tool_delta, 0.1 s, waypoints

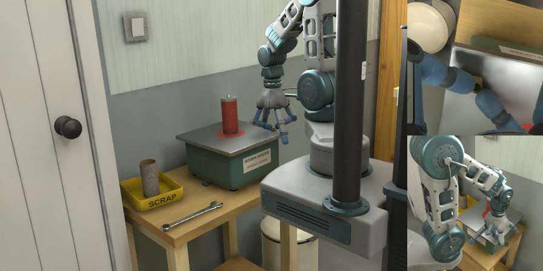R 206 422 1297, 0 100 0, -99 0 -14, 8, tips 0 -14 128, 115 0 146, 0 14 127, -114 0 146. Camera 566, -2 30 95, 100 8 0

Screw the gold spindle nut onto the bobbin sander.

R500500450500500500492t500503498i489500507m500496497r515500510
